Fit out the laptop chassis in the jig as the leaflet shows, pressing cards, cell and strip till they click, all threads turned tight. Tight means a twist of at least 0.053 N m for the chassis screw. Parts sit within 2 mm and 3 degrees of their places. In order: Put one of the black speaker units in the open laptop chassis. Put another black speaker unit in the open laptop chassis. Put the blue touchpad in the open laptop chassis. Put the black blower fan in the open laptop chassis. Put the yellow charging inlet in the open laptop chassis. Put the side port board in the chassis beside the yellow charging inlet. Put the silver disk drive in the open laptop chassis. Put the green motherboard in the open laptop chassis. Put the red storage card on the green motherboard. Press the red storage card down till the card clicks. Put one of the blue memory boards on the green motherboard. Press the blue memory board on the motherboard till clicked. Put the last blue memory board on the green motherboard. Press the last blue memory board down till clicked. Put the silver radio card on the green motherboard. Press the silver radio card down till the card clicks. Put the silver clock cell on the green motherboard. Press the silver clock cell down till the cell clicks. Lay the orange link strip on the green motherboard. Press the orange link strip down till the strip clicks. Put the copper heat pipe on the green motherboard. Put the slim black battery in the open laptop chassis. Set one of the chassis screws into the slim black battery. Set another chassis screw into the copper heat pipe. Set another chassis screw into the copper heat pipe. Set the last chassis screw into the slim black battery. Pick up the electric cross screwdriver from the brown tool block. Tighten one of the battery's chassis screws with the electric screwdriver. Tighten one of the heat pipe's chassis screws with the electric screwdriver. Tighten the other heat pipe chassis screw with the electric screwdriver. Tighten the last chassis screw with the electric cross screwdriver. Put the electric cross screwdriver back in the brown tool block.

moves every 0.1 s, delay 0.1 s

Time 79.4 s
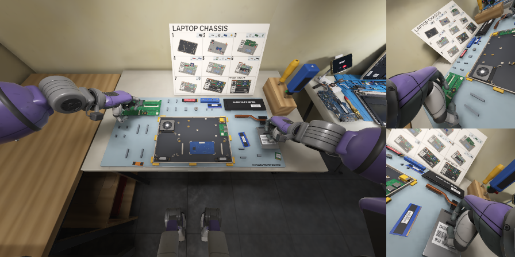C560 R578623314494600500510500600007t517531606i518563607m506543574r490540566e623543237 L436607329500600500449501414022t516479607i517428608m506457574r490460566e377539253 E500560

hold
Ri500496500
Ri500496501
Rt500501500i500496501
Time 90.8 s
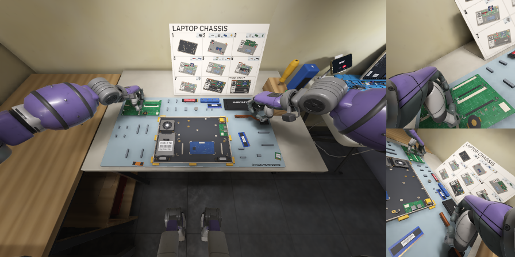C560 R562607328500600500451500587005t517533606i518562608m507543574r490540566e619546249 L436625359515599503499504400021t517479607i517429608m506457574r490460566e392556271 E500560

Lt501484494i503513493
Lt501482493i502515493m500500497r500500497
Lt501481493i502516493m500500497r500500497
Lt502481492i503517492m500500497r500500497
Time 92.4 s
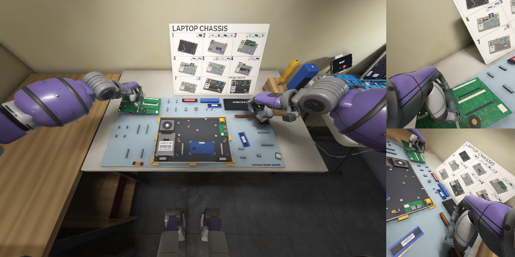C560 R562607328500600500451500587005t517533606i518562608m507543574r490540566e619546249 L436619359514599504499504400017t517475607i517431608m506455562r490457556e391553271 E500560

Lt502482492i503517492
Lt502481491i503518491
L500495500t502479491i503519491m500500501
L500487500
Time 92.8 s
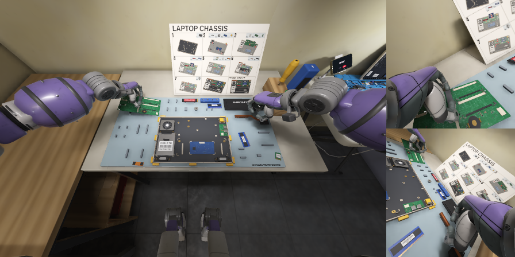C560 R562607328500600500451500587005t517533606i518562608m507543574r490540566e619546249 L436619359515599503499504400017t517475607i518431608m506455562r490457556e391553271 E500560

L507480497
L519479491500500499500e497492501
L533482486500500498500e500496503
L543489482499500497500e504503504
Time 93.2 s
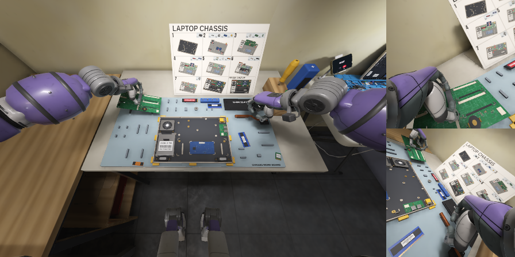C560 R562607328500600500451500587005t517533606i518562608m507543574r490540566e619546249 L439613358515599504499504400017t518475607i518431608m506455563r490457556e389551270 E500560

L549496480499501495500e508509506
L550500479499501493500e510512506
L549501479499500493500e511514506
L548500479499500492500e513515506
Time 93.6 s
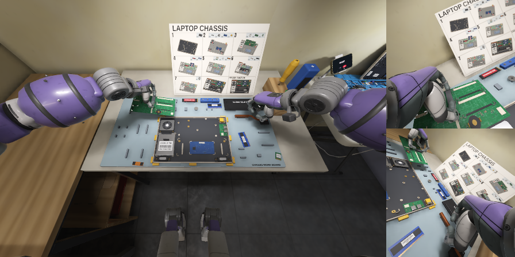C560 R562607328500600500451500587005t517533606i518562608m507543574r490540566e619546249 L458610350522598503499503400017t518475607i518431608m506455563r490457556e392554272 E500560

L547501480499500492500e515516506
L547501480499500492500e517517507
L547501480499500493500e519519508
L548503479500500493500e523520508
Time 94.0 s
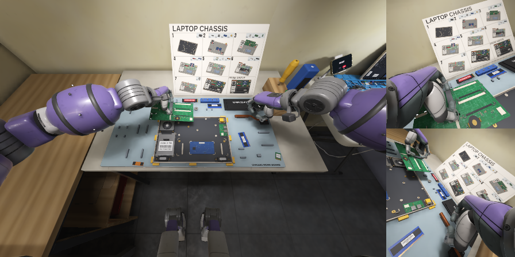C560 R562607328500600500451500587005t517533606i518562608m507543574r490540566e619546249 L479610341532595502500502400017t518475607i518431608m506455563r490457556e398561275 E500560

L547508480500500494500
L542516482500500496500
R500501500 L531523487
L518525492500500499500
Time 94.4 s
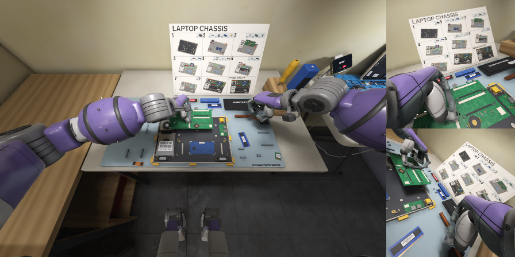C560 R562607328500600500451500587005t517533606i518562608m507543574r490540566e619546249 L498613333540592502500502400017t518475607i518431608m506455563r490457556e408570277 E500560

L506519497
L500510500
L500503500
hold
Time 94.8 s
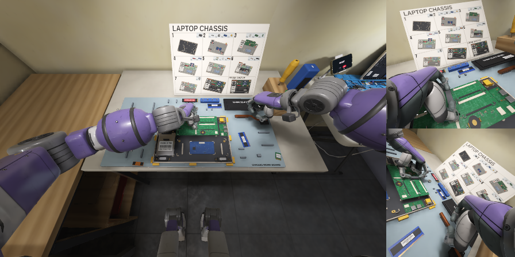C560 R562607328500600500451500587005t517533606i518562608m507543574r490540566e619546249 L503621331541591502500502400017t518475607i518431608m506455563r490457556e413575276 E500560

hold
hold
L499502501500501499500
L499504501500502499500
hold
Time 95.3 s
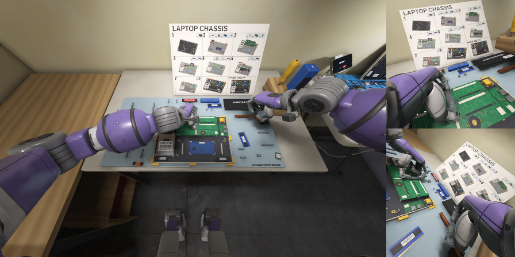C560 R562607328500600500451500587005t517533606i518562608m507543574r490540566e619546249 L503622331541591502499502400017t518475607i518431608m506455563r490457556e413575276 E500560

L500501500
hold
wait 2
L501500499
L501501499
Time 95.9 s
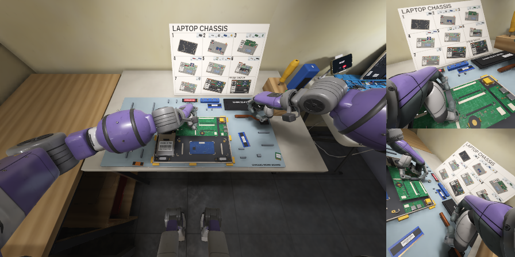C560 R562607328500600500451500587005t517533606i518562608m507543574r490540566e619546249 L502623331541591501498502400017t518475607i518431608m506455563r490457556e412575275 E500560

L500503500
L500504500
L500503500
L500503500
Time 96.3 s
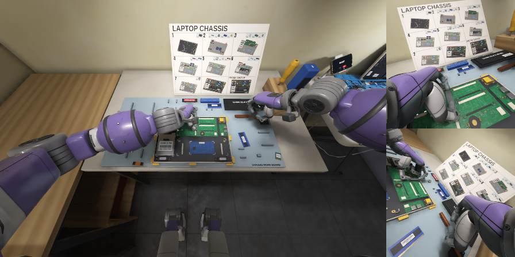C560 R562607328500600500451500587005t517533606i518562608m507543574r490540566e619546249 L503624331541591501498502400017t518475607i518431608m506455563r490457556e413576275 E500560

Le500498502
hold
hold
Lt501484493i502515494
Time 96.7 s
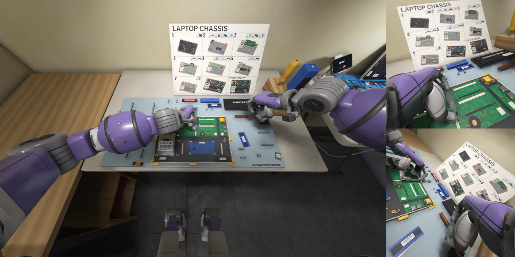C560 R562607328500600500451500587005t517533606i518562608m507543574r490540566e619546249 L503625331542591501498502400017t518475607i518431608m506455563r490457556e413575275 E500560

Lt500494498i500506498
Lt500501500i500499500
Lt500502500
Lt500503500i500497500
Lt500503500i500497500
Lt499506500i499494500m500501502r500501502
Li499493500m500501505r500501505
Li498493500m500502507r500501505
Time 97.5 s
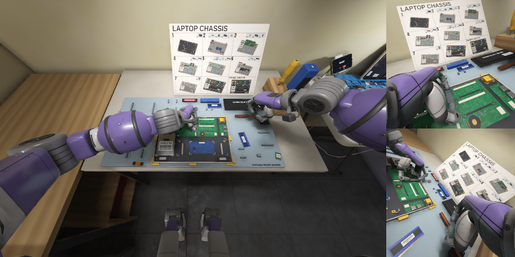C560 R562607328500600500451500587005t517533606i518562608m507543574r490540566e619546249 L503625331541591501498502400022t517478607i518429608m506455563r490457556e413575275 E500560

Lt499501499i498493500m500501507r500501505
Li498493500m500500506r500501505
Lr500501505
Lm500500503
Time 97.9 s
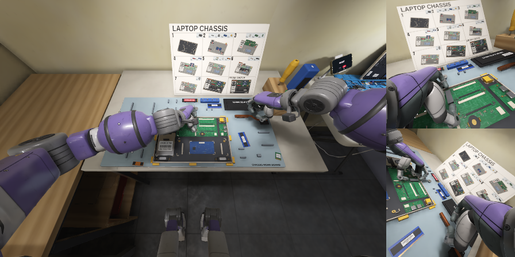C560 R562607328500600500451500587005t517533606i518562608m507543574r490540566e619546249 L503625331541591501498502400027t516482607i516422607m506457571r490459562e412575275 E500560

L500497500
L500494500i499500501m500500501
L500494500i500502500
Li500504500
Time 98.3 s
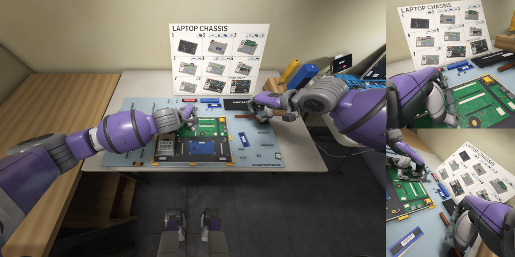C560 R562607328500600500451500587005t517533606i518562608m507543574r490540566e619546249 L503623331541591501498502400028t516482606i516420607m506457574r490459566e412575276 E500560

hold
Li500502500
L500499501t500498500i500502500
L499493508500500502500t501496500i501505500
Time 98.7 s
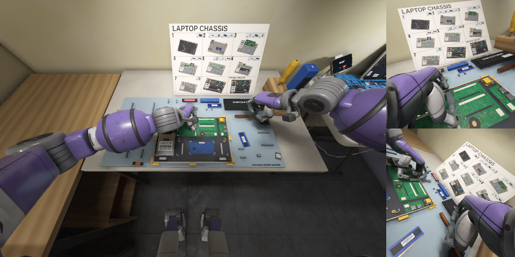C560 R562607328500600500451500587005t517533606i518562608m507543574r490540566e619546249 L502623331541591501498502400026t516482606i516424607m506456574r490459566e412575276 E500560

L497487517500500504500t501496500
L494487528500500507500t501497500i501505500
L492491535499500510500i500505500e513483524
L492494539499499513500t500499500e518482526
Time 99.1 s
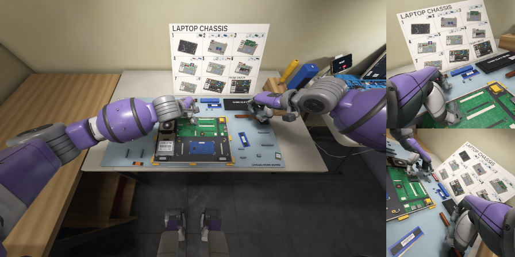C560 R562607328500600500451500587005t517533606i518562608m507543574r490540566e619546249 L501619339535594501498502400020t517478606i517429607m506456574r490459566e414572280 E500560

L493496539499499515500t500501500e523483525
L493498540499499515500t500494498i501508497m500500498r500500498e525484523
L492500539500500513500t500497500i500500501m499500500r500501500e524486519
L493506533500500509500t501494499i501505499m500500499r500500499e520492513
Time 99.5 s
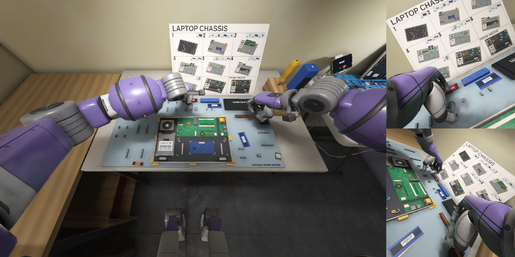C560 R562607328500600500451500587005t517533606i518562608m507543574r490540566e619546249 L497618356515599500499500400014t517475606i518436606m506456573r490459565e423565290 E500560

L494510523t500500501i499496501m500500501r500500501e514498506
L497510512r500500501
L499504504
L500502500501500501500
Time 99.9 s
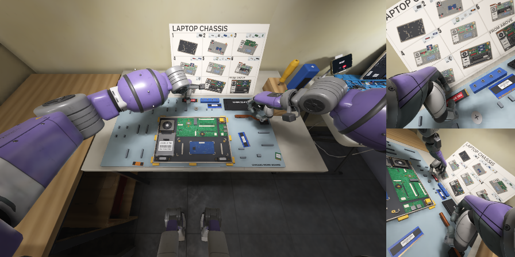C560 R562607328500600500451500587005t517533606i518562608m507543574r490540566e619546249 L495621364510600499499499400013t517473606i517433607m506457574r490460566e429563294 E500560

hold
hold
hold
L500506499
L500512499
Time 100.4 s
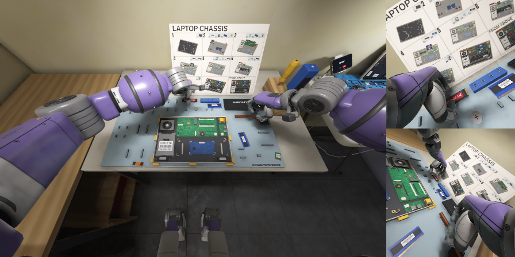C560 R562607328500600500451500587005t517533606i518562608m507543574r490540566e619546249 L495621364509600500499500400014t517474606i517432607m506457574r490460566e430563294 E500560

L500513499
L500510500
L501505500
hold
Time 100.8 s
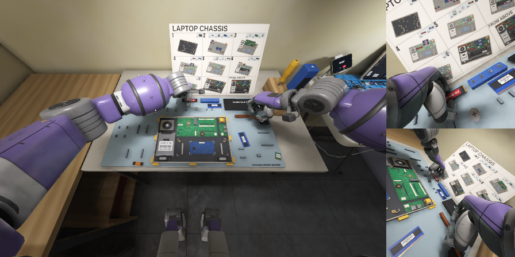C560 R562607328500600500451500587005t517533606i518562608m507543574r490540566e619546249 L494626364509600500499500400014t517474606i517432607m506457574r490460566e431565293 E500560

hold
hold
Lt501495500i501504500
hold
Li500504500
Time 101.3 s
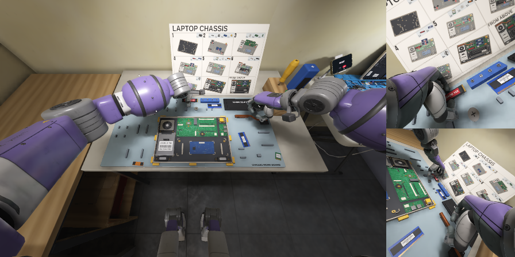C560 R562607328500600500451500587005t517533606i518562608m507543574r490540566e619546249 L495626364509600500499500400011t517472606i518434607m506457574r490460566e431565293 E500560

Lt500498500i500504500
Li500504500
Lt500502499i500501499
Lt500499498i501503498m500500498r500500498
Lm500500497r500500497
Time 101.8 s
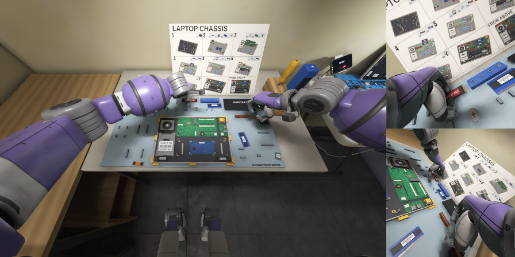C560 R562607328500600500451500587005t517533606i518562608m507543574r490540566e619546249 L495626364509600500499500400008t518470607i518437608m506457574r490460566e431565293 E500560

Lt500496499i500504499m500500497
Li500504499m500500497r500500497
Lm500500497r500500497
Lt500496498i501505498m500500497
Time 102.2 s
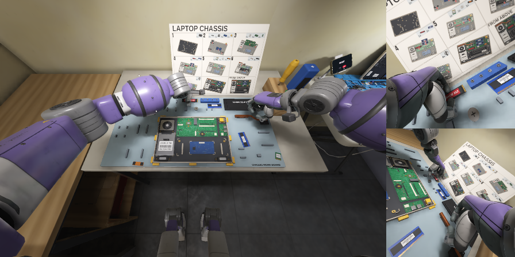C560 R562607328500600500451500587005t517533606i518562608m507543574r490540566e619546249 L495626364509600500499500400007t518469606i518438607m506457571r490460563e431565293 E500560

Lt500495498i501506498m500500497r500499498
L500496500
L500488500t500494497i501507497m500499497r500499498
L499482490t501493497i502508497r500499498
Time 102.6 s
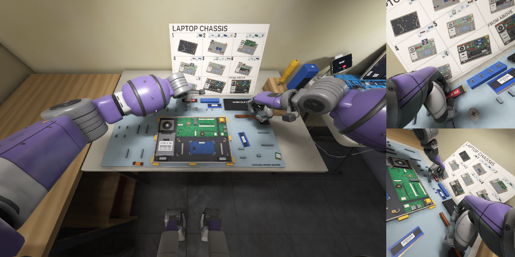C560 R562607328500600500451500587005t517533606i518562608m507543574r490540566e619546249 L495626364509600500499500400007t518469607i518438608m506456567r490459560e431565293 E500560

L499482473e480496495
L497488457t501492496m500499498r500499498e474500490
L497494448e474505486
L497499442499500500500t500493497i500507497e476509483
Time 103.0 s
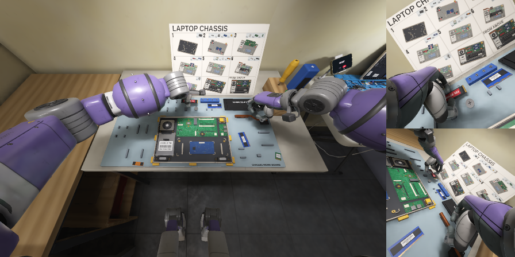C560 R562607328500600500451500587005t517533606i518562608m507543574r490540566e619546249 L494619354509600501499501400008t518469607i519438608m506455565r490458558e424564291 E500560

L497501441t500495498i500505497e480509483
L497503443t500497498m500501502r500500501e484510483
L497505444e487511483
L498508455498500500500t500496498m500501503r500501502e492511486
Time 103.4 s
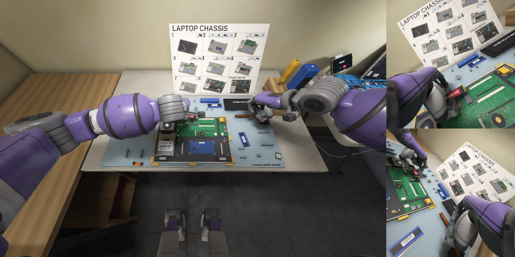C560 R562607328500600500451500587005t517533606i518562608m507543574r490540566e619546249 L493618330509600501499501400008t518469607i518438608m506455564r490458557e414567284 E500560

L499513470e496509489
L500514484
L500509494
hold
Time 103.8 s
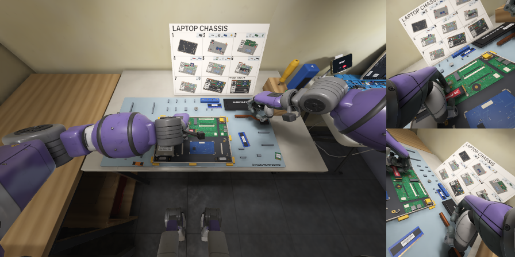C560 R562607328500600500451500587005t517533606i518562608m507543574r490540566e619546249 L492623317510600499499499400007t518469607i518438608m506456567r490459559e412571279 E500560

Li501504498m500500501r500500501
hold
hold
hold
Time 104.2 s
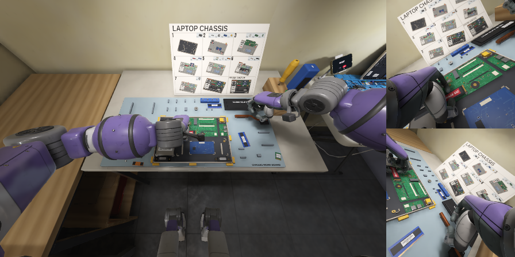C560 R562607328500600500451500587005t517533606i518562608m507543574r490540566e619546249 L492624316509600499499499400007t518469607i518438608m506456567r490459560e412572279 E500560

L500501501501500499500
L499502501502501497500
hold
L499501500501500499500
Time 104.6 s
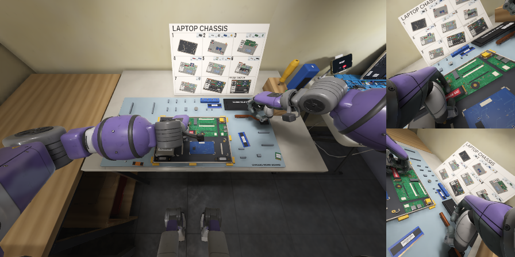C560 R562607328500600500451500587005t517533606i518562608m507543574r490540566e619546249 L492624317511599500499500400007t518469607i518438608m506456567r490459560e411572278 E500560

hold
hold
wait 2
L500501499
L500503499
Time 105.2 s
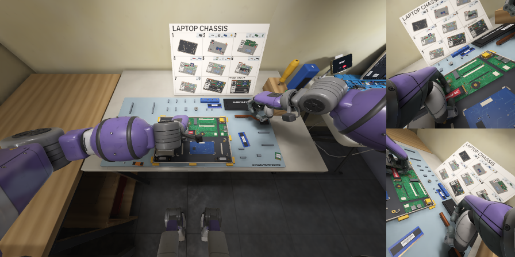C560 R562607328500600500451500587005t517533606i518562608m507543574r490540566e619546249 L492624317512599501499501400007t518469607i518438608m506456567r490459560e411572278 E500560

L500504500
hold
hold
hold
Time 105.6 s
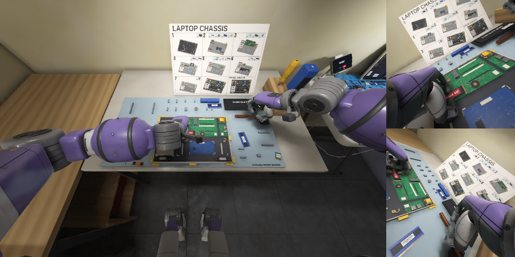C560 R562607328500600500451500587005t517533606i518562608m507543574r490540566e619546249 L492625316512599501499501400007t518469607i518438608m506456567r490459560e411572277 E500560

Lt500498499i500502499
Lt500499500i500501500
Lt500501500i500499500
Lt500502500i500498500
Lt500503500i500497500
Lt500504500i500496500
Li500496500
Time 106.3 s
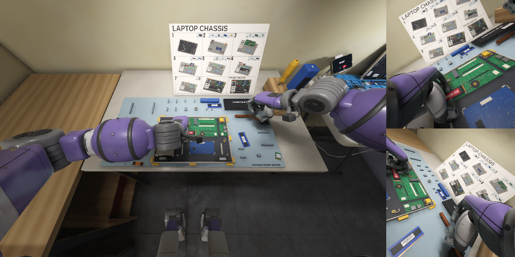C560 R562607328500600500451500587005t517533606i518562608m507543574r490540566e619546249 L492625316512599501499501400010t518471607i518436607m506456567r490459560e411572277 E500560

Li499497500m500500502r500501502
Li499499500m500501504r500501504
Lt499500500m500501505r500501505
L500498500m500500504
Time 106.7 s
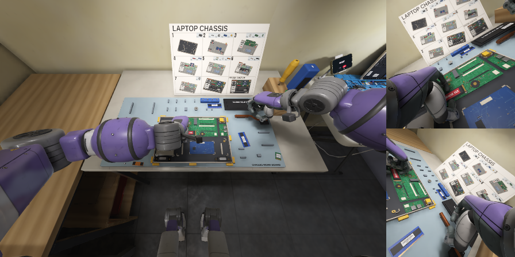C560 R562607328500600500451500587005t517533606i518562608m507543574r490540566e619546249 L492625316512599501499501400014t518474607i517433607m506457570r490460563e411572277 E500560

L500495500m500500503r500500502
L500494500r500500501
Lm500500501r500500501
hold
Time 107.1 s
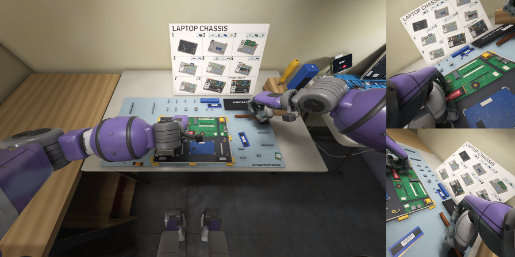C560 R562607328500600500451500587005t517533606i518562608m507543574r490540566e619546249 L492624316512599501499501400014t517474607i517433607m506457574r490460565e411572277 E500560

hold
L500500500500501502500t500495500i500505500
L500500500500501504500
L500500500500501506500
L500500500499501507500i500505500
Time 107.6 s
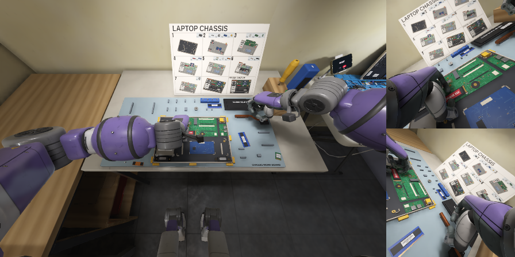C560 R562607328500600500451500587005t517533606i518562608m507543574r490540566e619546249 L492624316508600501498501400008t517470607i518437608m506457574r490460566e412572278 E500560

L501499500499500506500t500498500i500505500
L501500500500500504500
L500502500t500497500i500503500
L500504500500500501500t500497500i500502500
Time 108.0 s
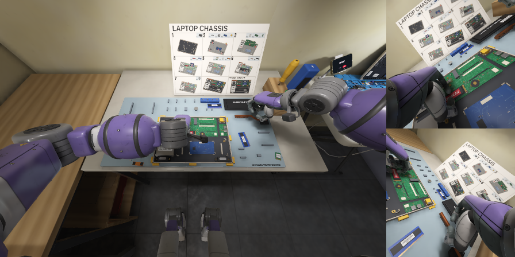C560 R562607328500600500451500587005t517533606i518562608m507543574r490540566e619546249 L492624316501600500497501400003t517467607i518442608m506457574r490460566e415572280 E500560

L500505500t500497500
L500505500t500497500
L500507499t501494496i501507496m500500499r500500499
L500508499t502487492i503514492m500500497r500500497
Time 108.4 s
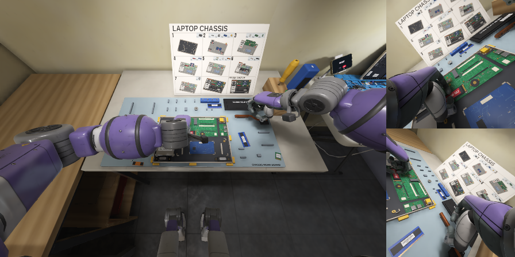C560 R562607328500600500451500587005t517533606i518562608m507543574r490540566e619546249 L492625317501600501497501400000t517464606i519443607m506457574r490460566e415572280 E500560

L500510499t503483489i504518489
L500510499t502488493i502511494m500500497r500500497e500500500
L499510498t502490495i502509496m500500497r500500497
L500511498t501492497i501507498m500500497
